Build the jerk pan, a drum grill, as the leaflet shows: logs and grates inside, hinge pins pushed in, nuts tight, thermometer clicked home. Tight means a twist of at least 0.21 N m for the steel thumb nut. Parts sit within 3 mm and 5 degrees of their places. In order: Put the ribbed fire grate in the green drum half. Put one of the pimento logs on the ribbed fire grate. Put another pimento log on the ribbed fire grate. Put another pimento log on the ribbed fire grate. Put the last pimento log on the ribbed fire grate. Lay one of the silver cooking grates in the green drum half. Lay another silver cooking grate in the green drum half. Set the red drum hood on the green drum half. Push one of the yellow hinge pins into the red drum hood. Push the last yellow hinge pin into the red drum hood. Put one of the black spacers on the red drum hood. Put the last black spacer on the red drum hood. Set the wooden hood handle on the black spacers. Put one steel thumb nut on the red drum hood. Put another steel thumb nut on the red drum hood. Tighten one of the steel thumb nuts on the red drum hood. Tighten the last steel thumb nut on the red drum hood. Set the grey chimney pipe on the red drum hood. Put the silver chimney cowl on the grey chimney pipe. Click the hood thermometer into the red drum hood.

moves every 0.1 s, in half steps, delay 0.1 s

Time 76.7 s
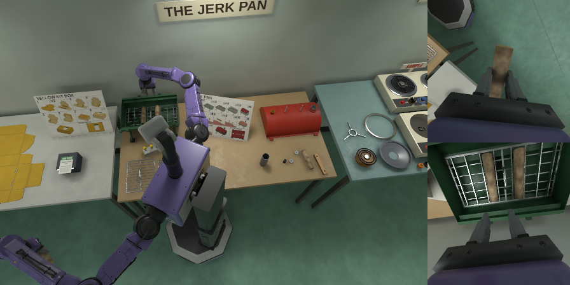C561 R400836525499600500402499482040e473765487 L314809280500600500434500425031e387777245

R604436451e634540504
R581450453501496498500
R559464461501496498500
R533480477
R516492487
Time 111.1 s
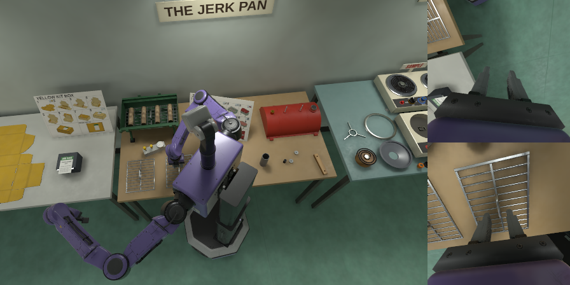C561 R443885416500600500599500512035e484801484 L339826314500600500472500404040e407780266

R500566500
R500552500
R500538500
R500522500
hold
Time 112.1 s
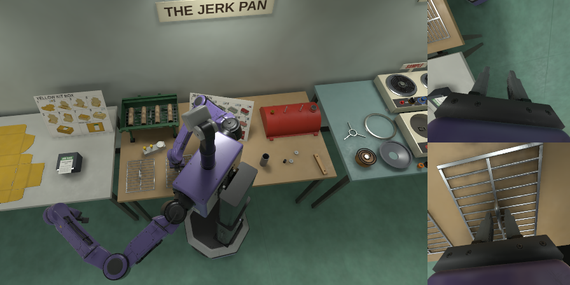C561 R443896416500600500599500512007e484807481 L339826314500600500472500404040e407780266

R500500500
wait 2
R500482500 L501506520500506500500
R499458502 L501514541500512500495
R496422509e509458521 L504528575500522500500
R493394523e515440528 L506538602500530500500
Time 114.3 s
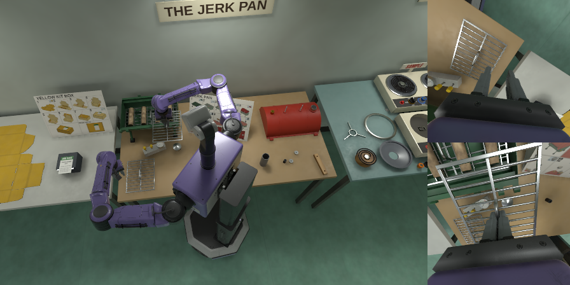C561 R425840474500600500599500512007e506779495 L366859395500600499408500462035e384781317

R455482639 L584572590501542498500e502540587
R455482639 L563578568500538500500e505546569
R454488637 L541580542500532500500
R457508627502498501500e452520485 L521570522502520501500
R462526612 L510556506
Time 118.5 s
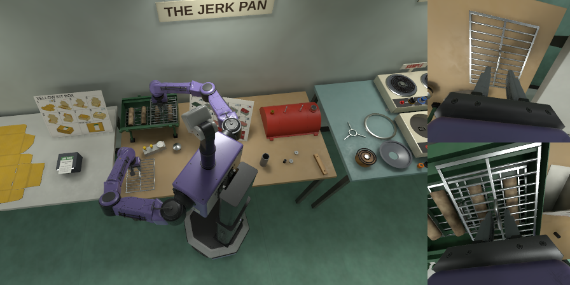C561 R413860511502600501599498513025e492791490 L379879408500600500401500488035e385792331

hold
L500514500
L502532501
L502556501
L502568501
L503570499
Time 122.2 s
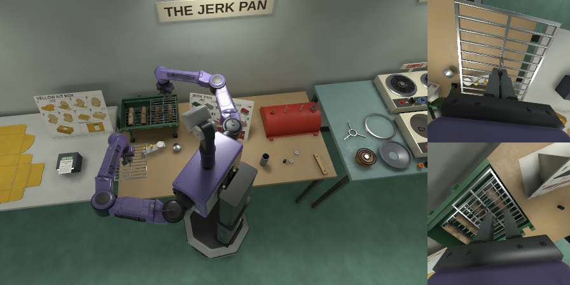C561 R427836520501600500591499459025e508778495 L379836408500600500401500488007e386769325

R575464534500552500500e565492509 L502380501e513448499
R575464532500552500500 L502408501e511462500
R576466531500552500500 L502444501
R578472527500552500500
R578478525500550500500
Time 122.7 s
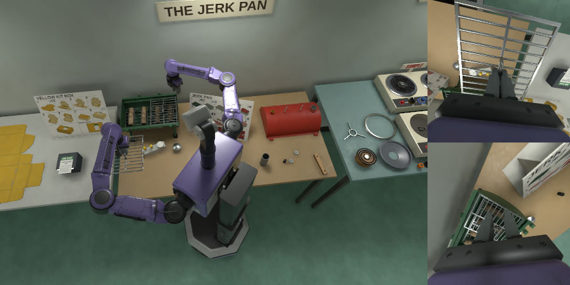C561 R442829526500600500571500429025e522776496 L379816408500600500401500488007e388761325

R582482522500550500500
R584484521500552500500
R586488517500552500500
R587490515500552500500
R585490513500552500500
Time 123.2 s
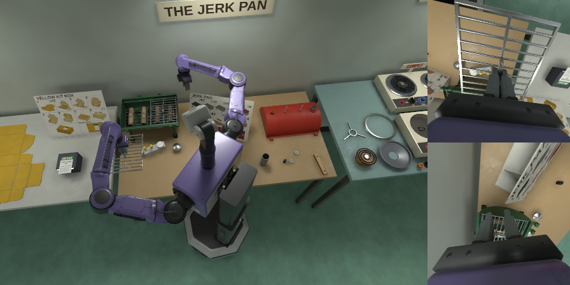C561 R458826530500600500541500409025e536777495 L379816409500600500401500488007e388761325

R584490510500550500500
R581490509500546500500
R566492507500538500500
R550494505500528500500
R529496503499518497500
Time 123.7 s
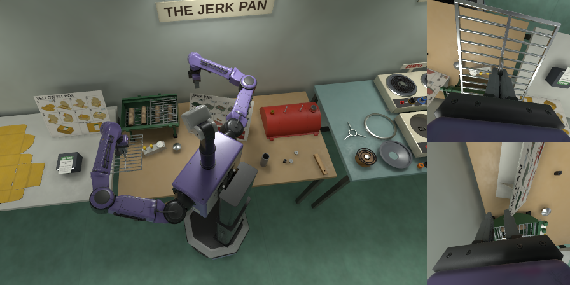C561 R474824532499600501510501401025e548780492 L379816409500600500401500488007e388761325

hold
R504498500
R501500498500500500500
hold
hold
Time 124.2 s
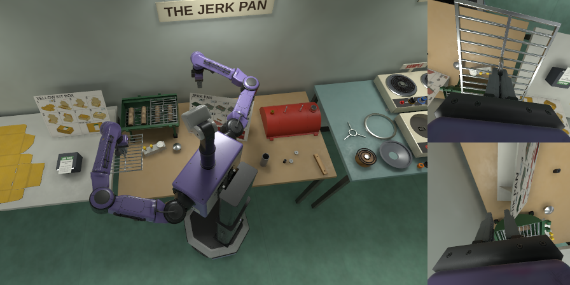C561 R476824532500600500505500400025e549780492 L379816409500600500401500488007e388761325

hold
hold
hold
L501498498
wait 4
B500500495
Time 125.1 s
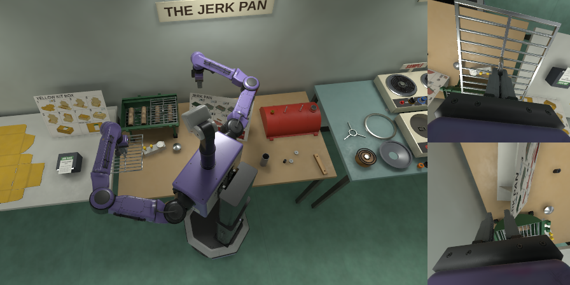C561 R476824532500600500505500400025e549780492 L379816408500600500401500488007e388761325

B501500486
B502500473
R504500501 L503496503 B503500462
R505500504 B504500452
R506500502 B504500443
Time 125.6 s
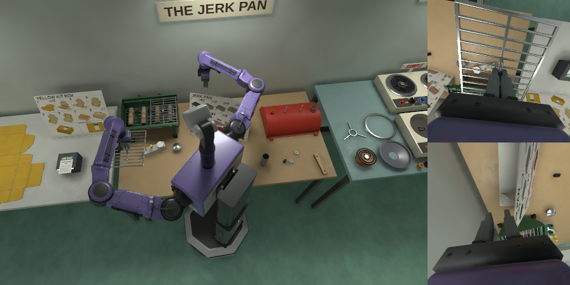C561 R492824535500600500495500400025e560780487 L383816421500600500400500497007e384761337

L504498501 B505500435
B505500428
R505498498 B506500422
R504500500 L502496501 B506500417
B506499414
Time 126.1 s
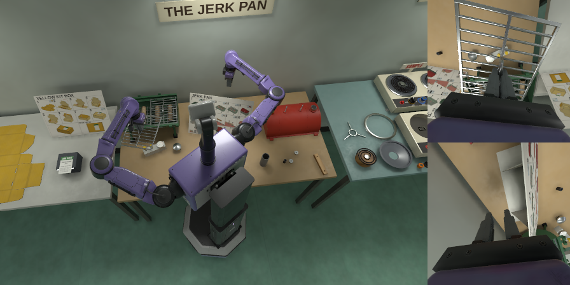C561 R534824534500600500470500404025e588780471 L400816451500600500403500522007e379761370

B506499412
B506499412
B507499414
B506499417
B506499422
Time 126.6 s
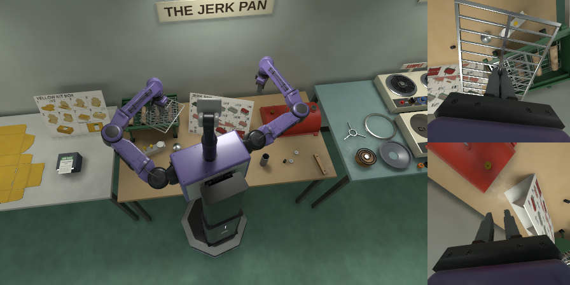C561 R581824520500600500443500418025e614780443 L429816480500600500414500550007e385761409

B505500428
R499498497 B505500435
B504500443
B504500451
R497498501 B503500462
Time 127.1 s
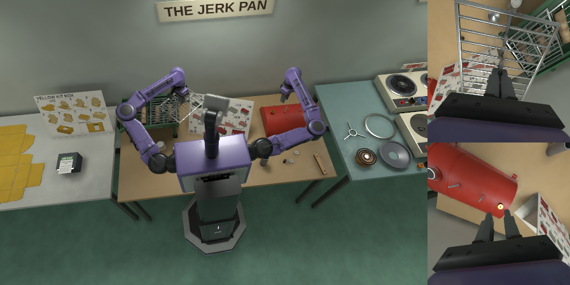C561 R612824500500600500427500432025e627780418 L455816495500600500427500568007e396761435

L496498499 B502500472
R497498501 B501500484
R496498500 L495496496
L495496496
hold
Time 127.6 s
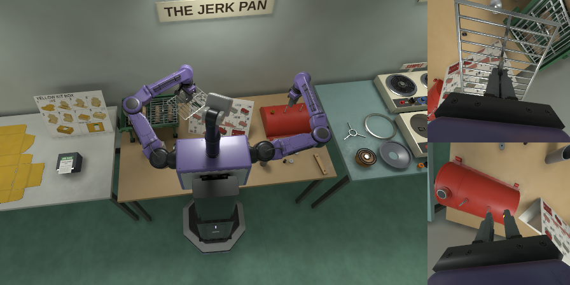C561 R618824495500600500423500436025e629780412 L461816498500600500431500572007e399761441

hold
hold
hold
R509504510500506500500 L483500500500496500500
R520510525500514500532 L458506503500490500500
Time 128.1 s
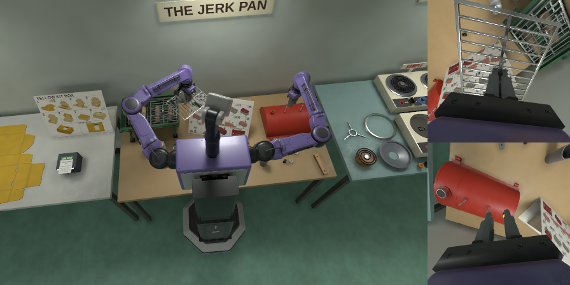C561 R618824495500600500423500436025e629780413 L460816498500600500430500572007e399761441

R535520547500528500500 L421514505500480500500
R548530562500538500500 L392520506500472500500e442518462
R556538574500548500500 L371524509500466500500e433524452
R560546576501550498500 L361526509500464500500e436526450
R557552573503552499500 L356528509500462500500e440528450
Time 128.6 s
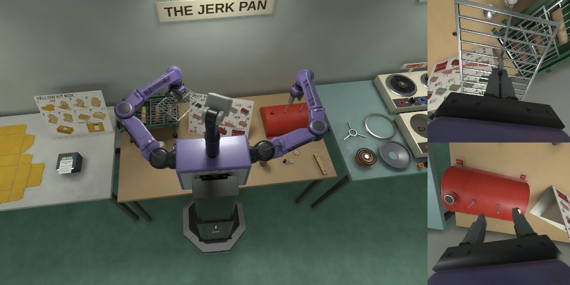C561 R627830507499600499409499457057e625778424 L440820500500600500419500558007e388764434

R552558564503552499500 L354530508499462502500
R539560548503546499500 L354528508499462502500
R526560532503538499500 L354528508499464502500
R515554517 L354526508500464500500e466526462
R509546506501512498500 L354526508500462500500
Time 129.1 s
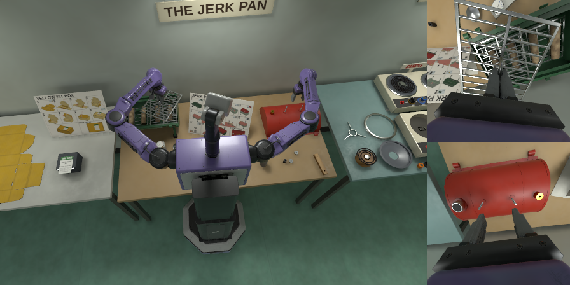C561 R635841517500600500401500485057e619779434 L411827502500600500406500535007e379769425

R504530501 L355528506500462500500
R500516500 L355532506500462500500
L357536507499462502500
L359540508501460503500
L370550508501460503500e498530506
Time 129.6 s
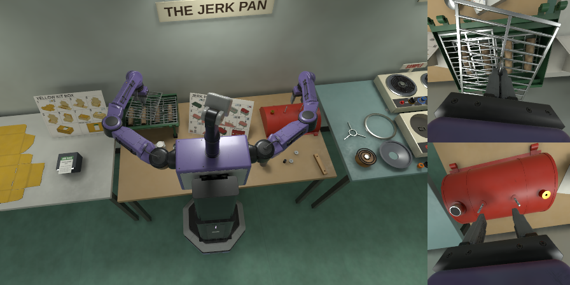C561 R635845517500600500401500487057e618780435 L382834504500600499400500509007e375773421

L385558508502462501500e502532512
L419560504500468500500
L452556502500478500500
L482546501499488502500
L497534501
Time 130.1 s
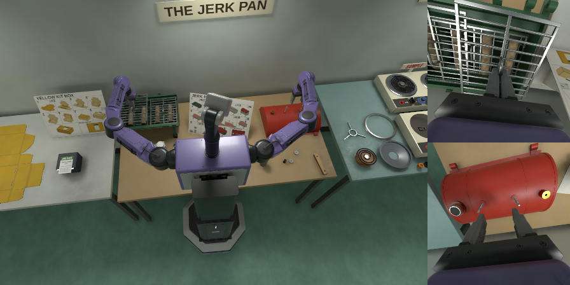C561 R635845517500600500401500487057e619780435 L366846505500600499401500489007e376778423

L503522499
hold
hold
hold
hold
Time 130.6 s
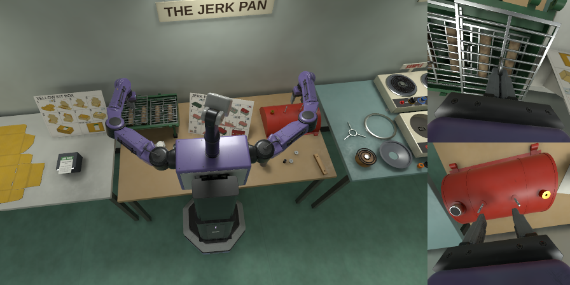C561 R635845517500600500401500487057e619780435 L366849505500600499401500488007e376779424

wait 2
L502494501
R503500499
hold
L503494499
hold
R501498498
hold
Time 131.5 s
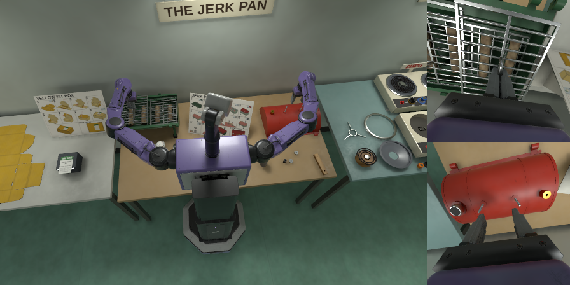C561 R635846517500600500401500487057e618780435 L366849506500600499401500488007e376779424

L501500498
R501500498 L504516500
L506536500501498498500
L506548500
L504550501
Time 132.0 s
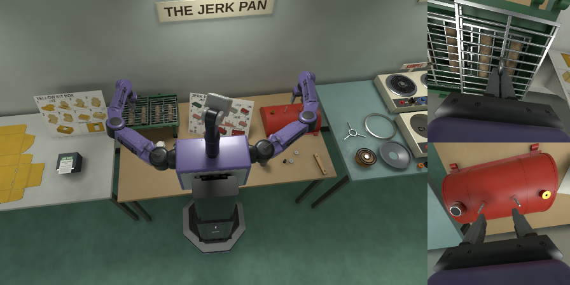C561 R635845517500600500401500487057e619780435 L367853506500600499401500487007e377781424

L502540501
L501530498
L501516498
L501508498500500500518
L501502498
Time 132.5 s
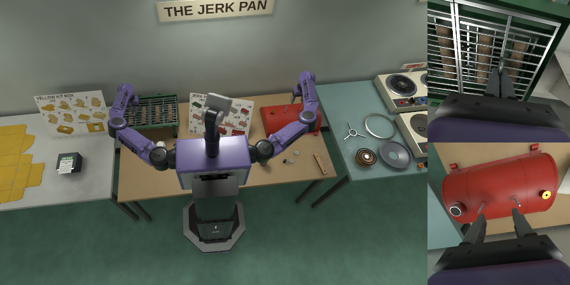C561 R635845517500600500401500487057e619780435 L367860506501600500401501487026e377783426

hold
hold
hold
hold
hold
R500512500
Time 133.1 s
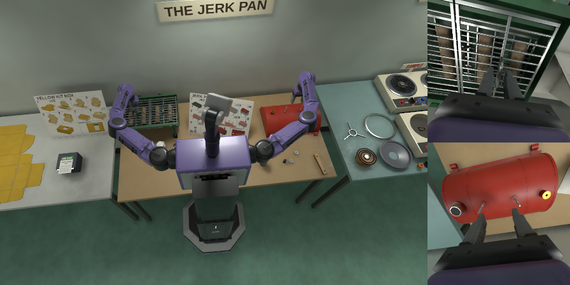C561 R635845517500600500401500487057e619780435 L367860506501600500401501487025e377783426

R500526500
R500546500
R500558500
R500560500
R501554498
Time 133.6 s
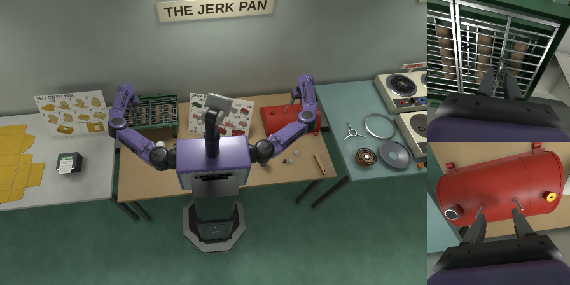C561 R635854517500600500401500487057e618782436 L367860506501600500401501487025e377783426

R501542498502500501500
R501532498
R500520500
R502510501500500500537
hold
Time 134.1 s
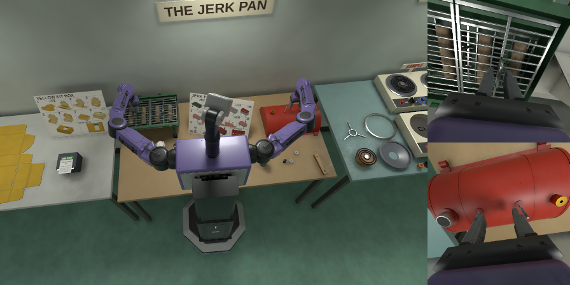C561 R635860517500600500401500487072e617784437 L367860506501600500401501487025e377783426

R500500500
hold
hold
hold
hold
hold
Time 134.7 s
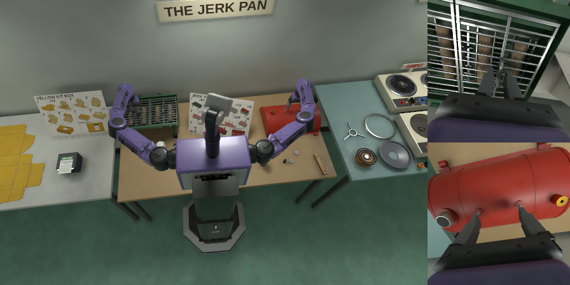C561 R635860517500600500401500487083e617784437 L367860506501600500401501487025e377783426

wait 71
R498480499 L500482500
R497458501 L501462498e494488489
R494418500e510478485 L498430488e484478474
R486376498e515468480 L494408472e478468459
R475348492 L485398442502500501500e463466431
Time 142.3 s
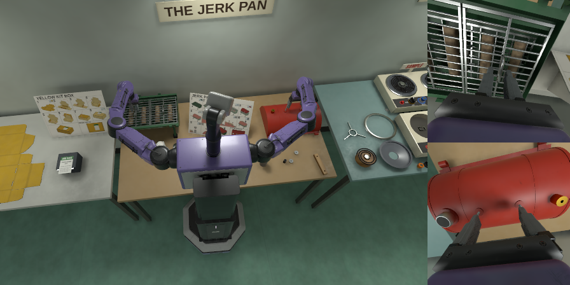C561 R635853517499600499401499488083e618782436 L368851505500600499401500487025e375780423

R465336490 L481400415e455474409
R459336490 L478410394
R456338491 L480420384
R454340492 L478428383
R452340491 L479438386
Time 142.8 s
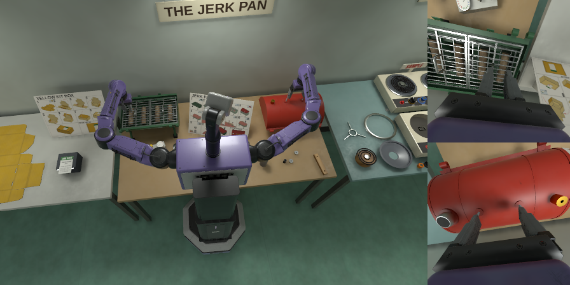C561 R628824515499600499401499488083e620773432 L364833487499600501401500487025e366777402

R446340489e489454500 L482452406
R442340488 L486466428
R435344485 L490482455
R428352482
R409372474 L496498490
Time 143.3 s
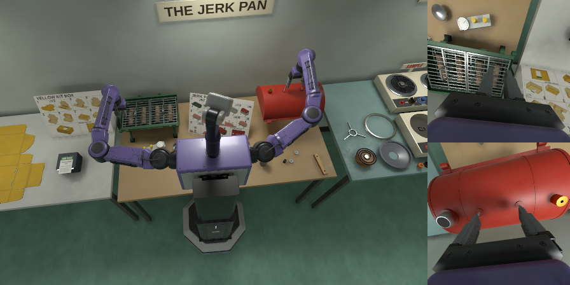C561 R618797513499600499401499488083e617764432 L362826474500600500401500487025e364780389

R391396467
R373426457e495466485
R361450448e500476483
R358464441e502480484
R359472437e500478485
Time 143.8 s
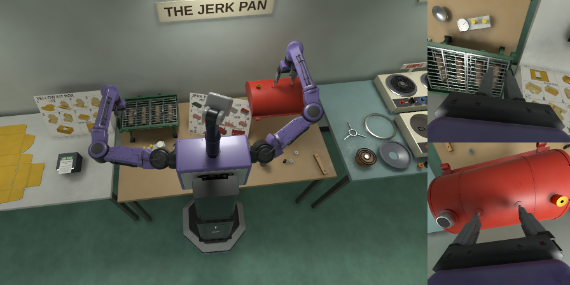C561 R594785506500600499401500489083e616757430 L362826473500600500401500487025e364780389

R363472434e494474487
R372474433e490472492
R394476442e490474494
R419478455e491478496
R453480472
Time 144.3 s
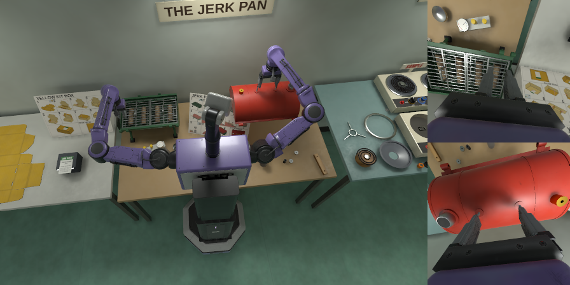C561 R571782495500600499401500488083e615753428 L361826473500600500401500487025e364780390

R476484486
hold
hold
hold
R498486495
hold
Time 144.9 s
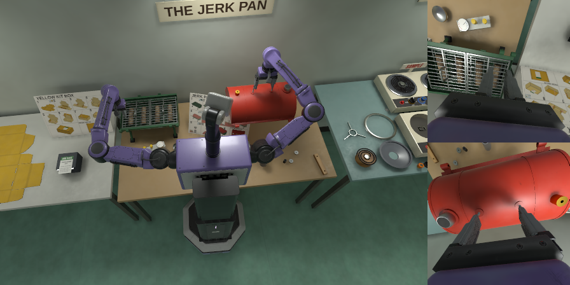C561 R568782494500600500401500487083e615752428 L362826473500600500401500487025e364780390

hold
L496500494
hold
hold
hold
hold
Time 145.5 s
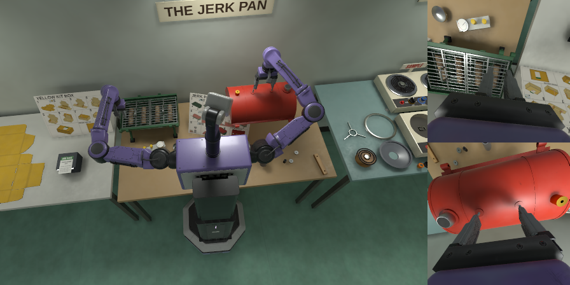C561 R568782493500600500401500487083e615752428 L361826473500600500401500487025e364780389

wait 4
B499500501
B494500507
B486500518
B476499532
R494482489 L494496487 B467499545
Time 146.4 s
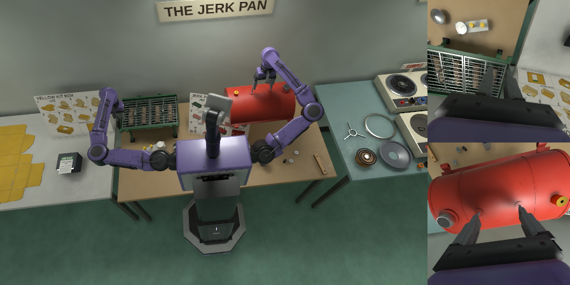C561 R564783493500600500401500483083e613752428 L358826463500600499401500483025e364780379

B459498555
L494498487 B452497563
R497486492 L497498490 B445496572
B440496577
B437495580
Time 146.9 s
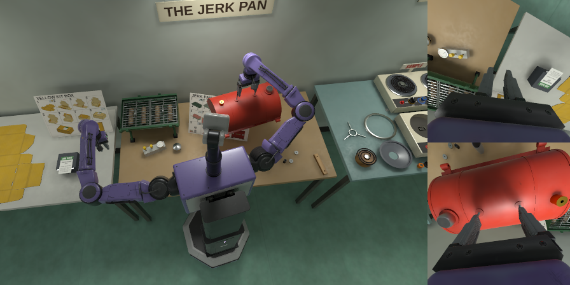C561 R538782479500600500408500461083e601752428 L345827404500600500408500461025e370780323

L501496492 B436495583
B435495585
B436495582
B438495580
R503490497 B443496575
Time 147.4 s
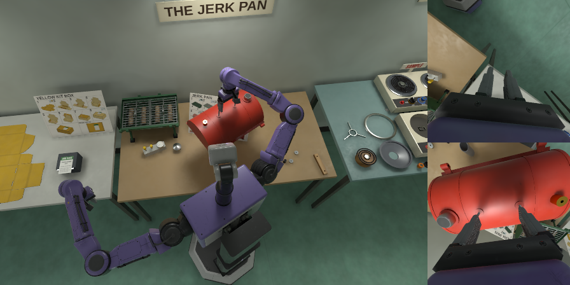C561 R513782454500600500423500436083e588752424 L349826326500600500423500436025e397781257

B448496567
B454497559
L501500503 B461497550
R502490501 B470498538
B479499526
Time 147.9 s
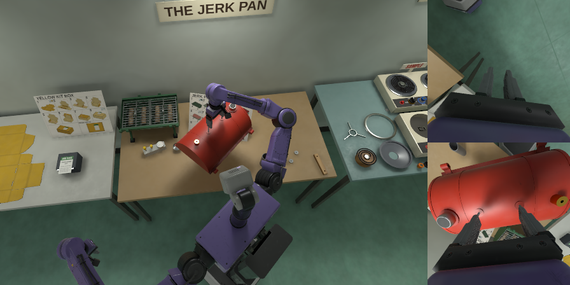C561 R500782433500600500437499422083e579752419 L366826275500600500437500422025e426781217

R501490503 L499500504 B488499513
R502492505 L498500506 B500499506
B517499507
B534500512
L492506503 B545500519
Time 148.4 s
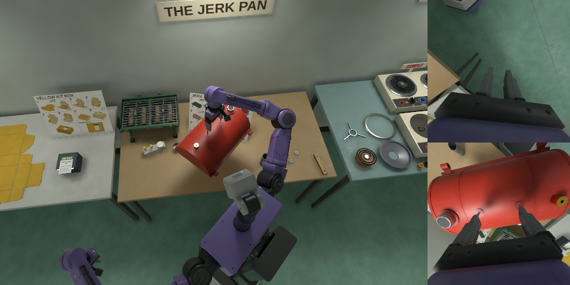C561 R497781434499600500439500421083e574752422 L365825273499600500439500421025e425780217

B545500520
B535500515
B517500510
hold
B499500500
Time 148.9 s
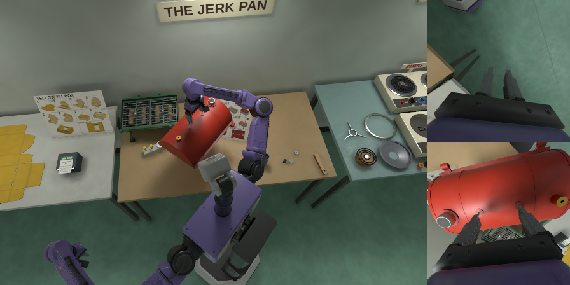C561 R475783444500600499442500418083e559752432 L352827277501600499443500418025e418781221

hold
B502500498
B503500499
B505500500
B505500501
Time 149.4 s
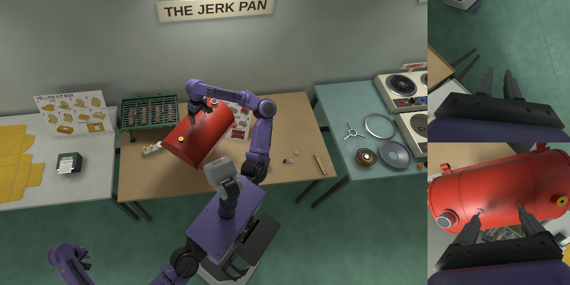C561 R477783444500600499442500418083e558752433 L352827277500600500442500418025e417780222

B506500502
B505500503
B506500503
B506500502
B508500502
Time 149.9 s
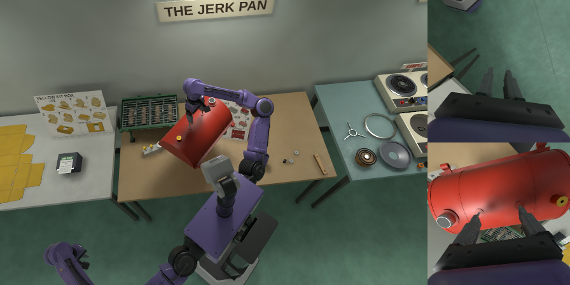C561 R475782444500600500443500418083e555752435 L351826277500600500443500418025e415780223

B508500503
B509500503
B509500503
B509500503
B510500503
